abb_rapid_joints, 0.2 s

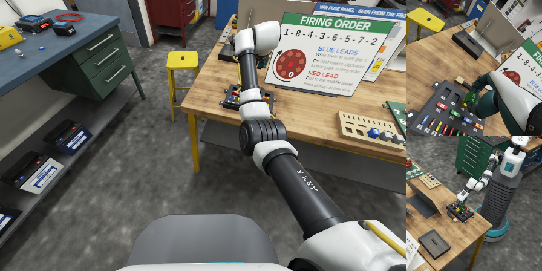R joints 66 -5 55 -16 -82 19, 720 -218 126, 0 -1 -100, 95 -31 0, 23, tips 14 28 124, 23 66 125, 6 67 125, -10 43 56, -22 41 51. Torso joints 301. Base. Camera 103 -3 531, 59 -1 -81, -1 -100 0
MoveAbsJ [65.8,-4.9,55.0,-15.8,-82.2,19.0], vmax, fine, tool0;
g_MoveTo 23.4;
Set_thumb [14.1,28.1,124.1];
Set_index [23.4,66.4,125.1];
Set_middle [6.3,66.6,125.2];
Set_ring [-10.1,43.2,55.8];
Set_little [-21.8,41.5,51.3];
Set_torso [301.0];
Set_base [0.0,0.0,0.0];

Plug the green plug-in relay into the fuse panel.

MoveAbsJ [68.3,-7.4,47.2,-18.1,-77.3,22.4], vmax, fine, tool0;
g_MoveTo 8.8;
Set_thumb [14.7,40.2,121.1];
Set_index [22.6,60.0,123.5];
Set_middle [6.0,60.0,123.1];
Set_ring [-10.2,43.5,55.5];
Set_little [-21.2,40.6,52.1];
Set_base [0.1,0.0,0.0];
